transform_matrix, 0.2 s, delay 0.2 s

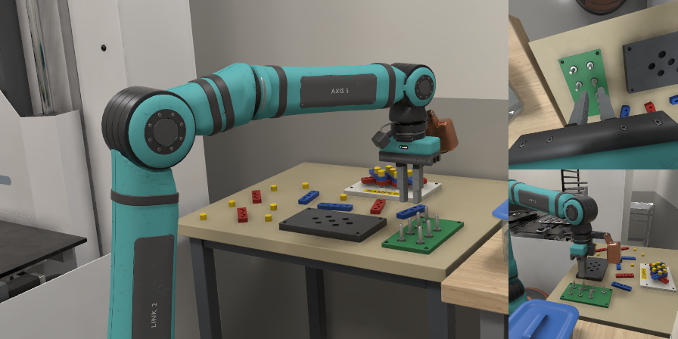R 682 -91 89, -1 0 -100, -20 98 1, 18. Camera -495 -1001 549, 63 74 -25, 74 -66 -8
matrix: -0.979 -0.204 -0.006 0.682 -0.204 0.979 0.005 -0.091 0.005 0.006 -1.000 0.089; gripper: 0.018

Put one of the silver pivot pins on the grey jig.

matrix: -0.978 -0.210 0.000 0.682 -0.210 0.978 0.002 -0.091 -0.001 0.002 -1.000 0.070
